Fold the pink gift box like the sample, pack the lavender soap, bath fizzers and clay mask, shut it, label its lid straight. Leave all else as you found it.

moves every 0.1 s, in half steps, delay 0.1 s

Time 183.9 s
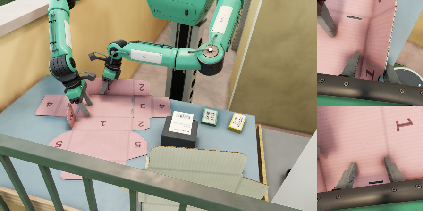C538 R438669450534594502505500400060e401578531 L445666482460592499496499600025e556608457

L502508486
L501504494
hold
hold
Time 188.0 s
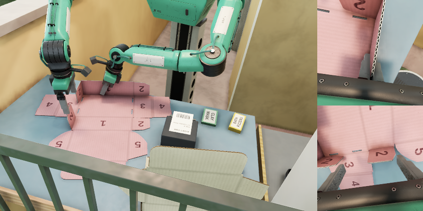C538 R426652432501600509505509401110e417568514 L445668479459591498496500600003e557608457

R496558513
R495518523500500500500
R496486529504500501500
R499470533508500501492
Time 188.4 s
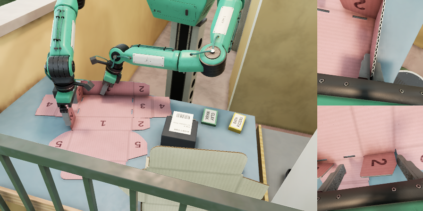C538 R426661435500600509505509401110e415569516 L445668479459591498496500600003e557608457

R496466539512500500500
R494468543514500500483
R495478549 L500534500
R496490553506500499485e468478527
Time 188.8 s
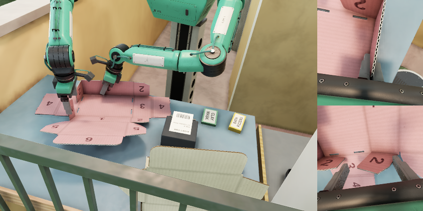C538 R426652441499599514505514401087e409563520 L445668480459591499497500600003e557608457

R494500555504500499500e468482527
R494512555504500499500e468492529
R496522553502500500500e472500528
R495530549502502500500e473506526
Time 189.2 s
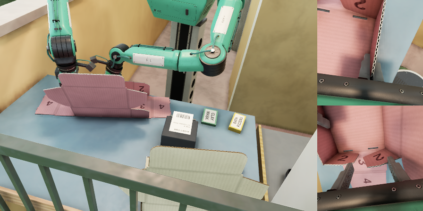C538 R425650451499599512506512401072e401558528 L445668480459591499497500600003e557608457

R493532535498502498500e477508524
R493532523492500499500
R492532515490500499500
R492530513490502497500
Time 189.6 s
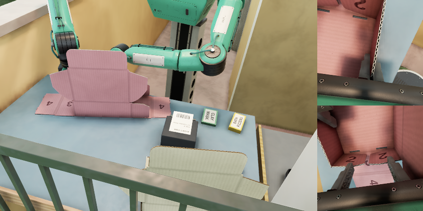C538 R425652457499600503506503400072e395557534 L445668480459591498497501600003e557608457

R494528511
R494528511504500499500
hold
hold
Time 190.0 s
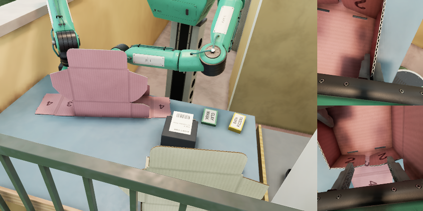C538 R425653457500600499505499400071e394557536 L445668480459591499497499600003e557608457

R497534510 L500526500500498498537
R497542510 L500516500
L500504502500500498500
L501486504500502500518
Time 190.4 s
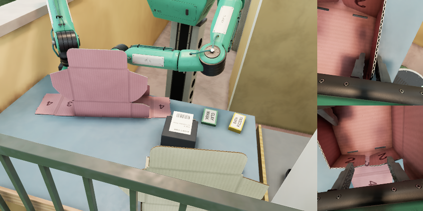C538 R425653457500600499506499400071e394558536 L445668480461592499497500600040e556607457

R496542513 L518452501500502498500
L538420497499500496500
L550410495499500494500e533450465
L558416496501500494500
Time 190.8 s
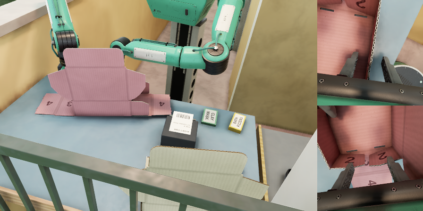C538 R424653457500600498506498400071e394558536 L451656480463593500499500600051e561600452

L574442497
L593474499
L603492499
L605498499
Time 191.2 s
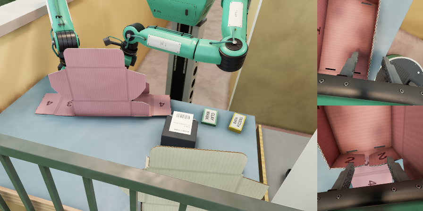C538 R424653457500600498506498400071e394558536 L469646479465594500499500600051e578596447

L603502499e600490496
L597510500500500498500e595488500
L569542500
L534572495
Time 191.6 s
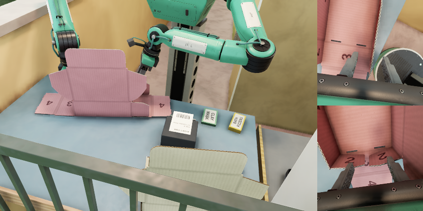C538 R424653457500600498506498400071e394558536 L491647478465594499498500600051e598596447

L508562469
L491534439
L470512430
L452504436500500500540
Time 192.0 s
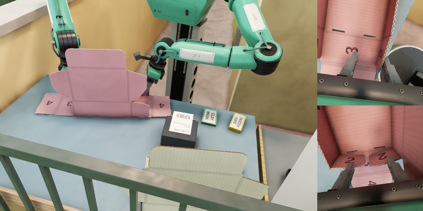C538 R424653457500600498506498400071e394558536 L492658470466594500499499600051e600598448

L448502459500500502540
L461502479499498506540
L513506494498498512536
R502542514 L569510500499500518500e600500518
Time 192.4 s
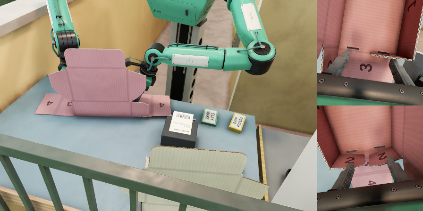C538 R424653457500600498506498400071e394557537 L483658462463593500499499600103e598599448

L598510496499500518500e627490526
L595508488500500516500e618486531
L558506469499500510500e574484520
L516504455
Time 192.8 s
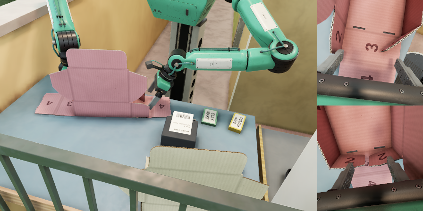C538 R425653457500600498506498400071e394558536 L503660460451587500498499600110e622596454

L471502468500500500500
L443500494502500498495
L445500526500500488500
L458500545501500478465
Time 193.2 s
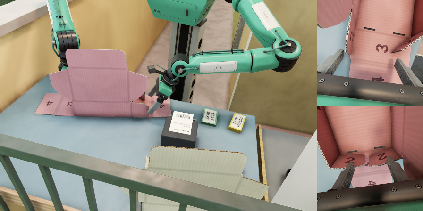C538 R424653457500600498506498400071e394558537 L496661456452588500499499600105e612597451

L459500536502500469500
L454500517501500465484
L448500504501500464500
L443502500501500464500
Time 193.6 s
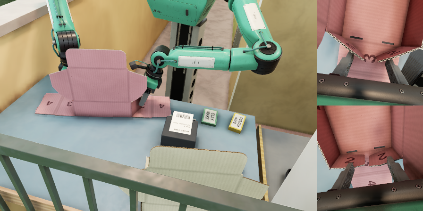C538 R424653457500600498506498400071e394558536 L488661462473596500498500600068e590597447

L437500499503500463500
L439498499501500465540
L460498500501500480500e420482506
Le470490502
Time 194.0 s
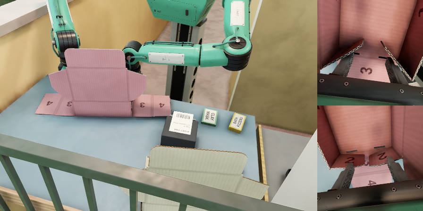C538 R424653457500600497506498400071e394557536 L476660462499600500499500600085e567593447

hold
L500502500
hold
L502498500500500500490
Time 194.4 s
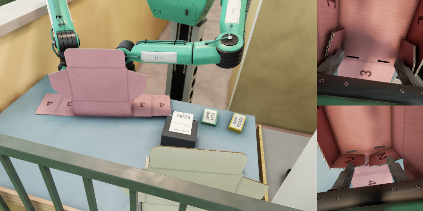C538 R424653457500600498506498400071e394557536 L475661461500600501498499600108e566593447

L522488501500500500490
L547478501500500500490
L559476504500498500460
L559480506500492500460
